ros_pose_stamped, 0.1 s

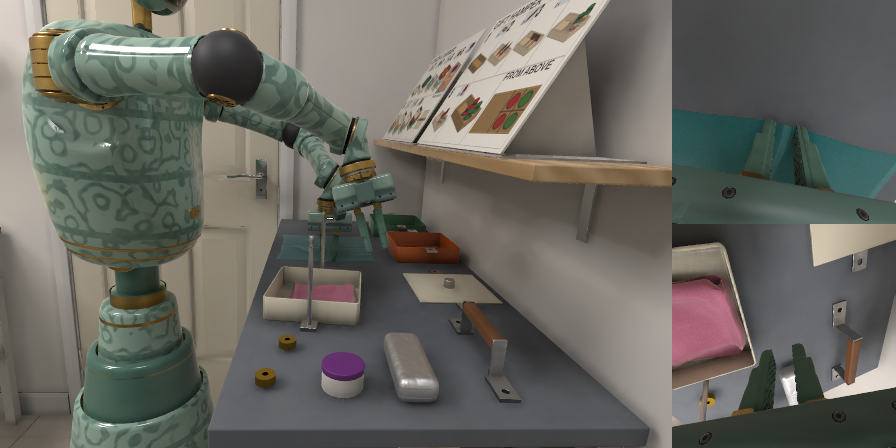R 558 -178 133, 29 -23 -93, 96 11 28, 19. L 453 114 13, 0 1 -100, -99 -11 0, 19. Base. Camera 511 -920 335, -4 97 -22, 100 5 4
right_pose: {position: {x: 0.5581, y: -0.1778, z: 0.1329}, orientation: {x: 0.668, y: 0.720, z: 0.016, w: 0.189}}
right_gripper: {position: 0.0187}
left_pose: {position: {x: 0.4532, y: 0.1144, z: 0.0133}, orientation: {x: -0.743, y: 0.669, z: 0.002, w: 0.003}}
left_gripper: {position: 0.0190}
base: {forward: 0.0000, left: 0.0000, turn_left: 0.000}

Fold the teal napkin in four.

right_pose: {position: {x: 0.5583, y: -0.1781, z: 0.1327}, orientation: {x: 0.668, y: 0.720, z: 0.016, w: 0.189}}
left_pose: {position: {x: 0.4574, y: 0.0685, z: 0.0118}, orientation: {x: -0.744, y: 0.669, z: -0.001, w: 0.001}}
